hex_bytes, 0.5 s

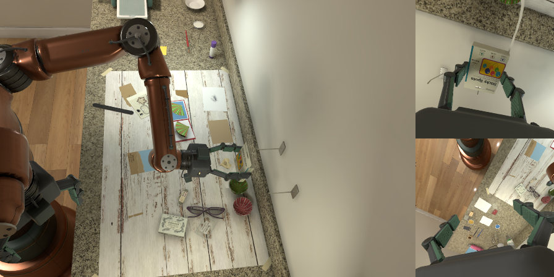R -238 710 242, 0 100 0, 61 0 79, 138. L 228 971 574, 98 18 13, -13 0 99, 86. Camera 1197, 10 82 56, 99 -12 0

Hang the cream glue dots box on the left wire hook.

8008018008008007FF0006257FE8087FF8008006C6
